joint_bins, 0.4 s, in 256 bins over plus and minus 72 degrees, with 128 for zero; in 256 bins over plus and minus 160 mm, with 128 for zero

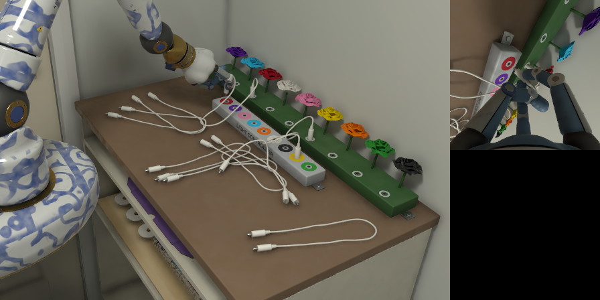R joints -29 35 -7 115 39 -21 -17, 634 171 929, 76 3 -65, 65 -2 76, 17, tips 0 28 101, 10 -2 142, -11 -1 143. Torso joints 540. Base. Camera -67 -922 1585, 45 70 -55, 85 -52 4

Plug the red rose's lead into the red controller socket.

130 131 131 128 124 125 131 24 128 128 128 128 128 128 128 128 128 128 128 128 128
